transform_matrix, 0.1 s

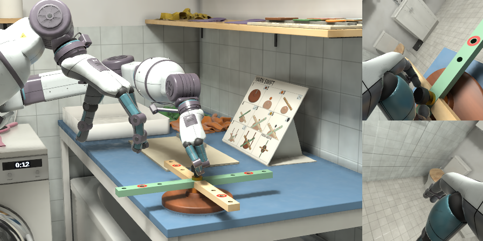R 641 -609 291, 0 0 -100, 87 -49 0, 119, tips 21 -14 152, 30 130 154, 6 130 155. L 826 -159 94, 24 4 -97, -11 99 1, 26, tips 24 -26 133, 25 -91 135, 9 -54 93. Camera 795 -1773 547, -1 98 -19, 100 1 -1
right matrix: 0.489 0.872 0.005 0.641 0.872 -0.489 0.004 -0.609 0.006 0.002 -1.000 0.291; gripper: 0.119; thumb: 0.021 -0.014 0.152; index: 0.030 0.130 0.154; middle: 0.006 0.130 0.155
left matrix: -0.964 -0.108 0.243 0.826 -0.102 0.994 0.037 -0.159 -0.246 0.011 -0.969 0.094; gripper: 0.026; thumb: 0.024 -0.026 0.133; index: 0.025 -0.091 0.135; middle: 0.009 -0.054 0.093

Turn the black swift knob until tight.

right matrix: 0.489 0.872 0.005 0.640 0.872 -0.489 0.004 -0.609 0.006 0.002 -1.000 0.291
left matrix: -0.893 -0.386 0.234 0.824 -0.375 0.923 0.092 -0.158 -0.251 -0.005 -0.968 0.094; index: 0.025 -0.090 0.135; middle: 0.009 -0.054 0.092
